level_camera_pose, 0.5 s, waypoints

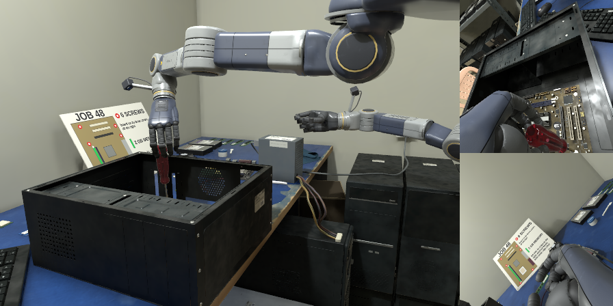R 232 185 1221, -85 5 -52, -52 -1 85, 8, tips 18 31 106, 18 63 108, 7 44 74, -10 40 66, -21 39 60. L -190 222 953, 3 99 12, -3 -12 99, 23, tips 14 -29 124, 22 -68 125, 3 -66 125, -13 -62 121, -28 -65 109. Base. Camera 411, 0 24 97, 100 2 0
R558546555415505448448499585008t500500500i500500500m500500500r500500500l500500500 L453555488503599512497488599023t500500500i500500500m500500500r500500500l500500500 B500500500

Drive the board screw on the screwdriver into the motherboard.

Rt500499500 L453556488503599512497488599008t508462483i498525490m502513495l500499500
